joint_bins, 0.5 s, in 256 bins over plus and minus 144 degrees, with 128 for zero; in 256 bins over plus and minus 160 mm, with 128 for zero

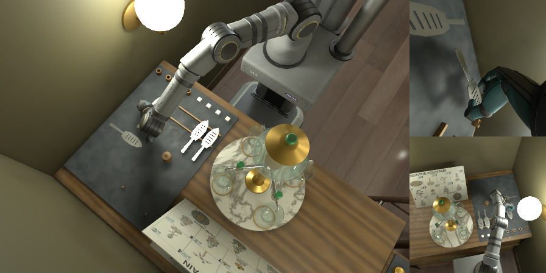R joints 28 76 18 54 115 -81 -93, 465 -278 51, -54 -1 -84, 1 -100 0, 21, tips 14 14 91, 14 59 92, 5 37 57. Torso joints 585. Base. Camera 728 164 1044, -27 -21 -94, -61 80 0

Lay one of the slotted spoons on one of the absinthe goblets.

126 116 130 137 126 128 123 58 128 128 128 128 128 128 128 128 128 128 128 128 128
